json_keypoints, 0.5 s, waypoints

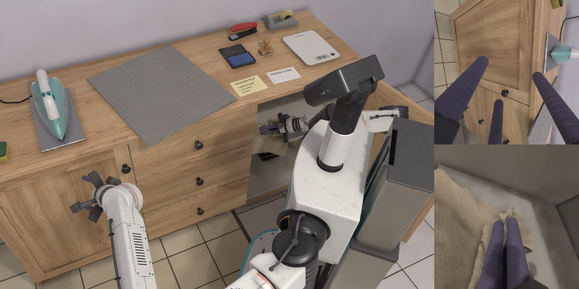R 352 -609 455, 88 12 -45, 45 6 89, 9. L 699 182 815, 72 -34 -61, 55 -26 79, 81. Camera 101 748 1855, 22 -63 -74, -94 -35 2
{"right": {"points": [246.3, -623.3, 509.3, 346.0, -609.7, 442.3, 358.8, -607.9, 467.9]}, "left": {"points": [613.5, 222.0, 888.7, 727.3, 168.4, 855.2, 671.4, 194.9, 775.4]}}

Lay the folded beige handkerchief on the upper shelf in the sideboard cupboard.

{"right": {"points": [246.2, -622.6, 505.9, 343.4, -609.2, 434.1, 361.0, -606.8, 469.0]}, "left": {"points": [613.4, 222.6, 888.7, 727.2, 169.0, 855.2, 671.4, 195.3, 775.3]}}
